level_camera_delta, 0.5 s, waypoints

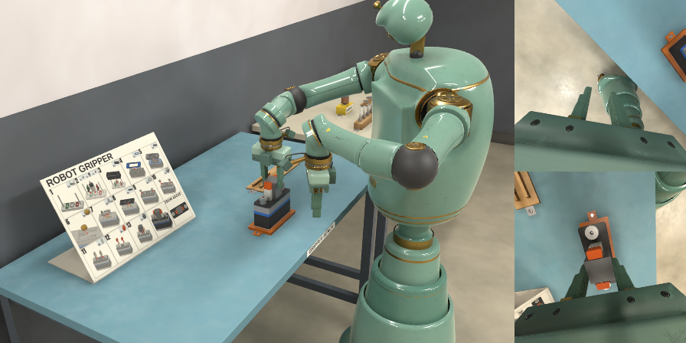R 34 709 1494, 3 100 5, 86 1 -51, 40. L 139 661 1228, -1 100 0, 1 0 100, 32. Base. Camera 845, -1 41 91, 100 2 0

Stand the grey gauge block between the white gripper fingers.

R499500500499500501511 L500499500 B500500499
